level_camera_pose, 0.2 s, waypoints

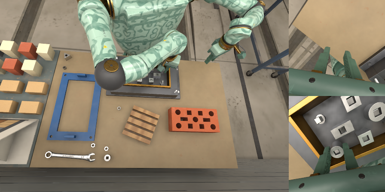R 161 623 363, 0 100 0, -96 0 28, 27. L 413 582 412, 0 100 -1, -87 0 -49, 31. Base. Camera 691, 10 94 32, 99 -10 0
R540656341500600500404500528027 L603645353500600499413500451031 B500500500

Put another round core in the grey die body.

R540656341500600500404500528019
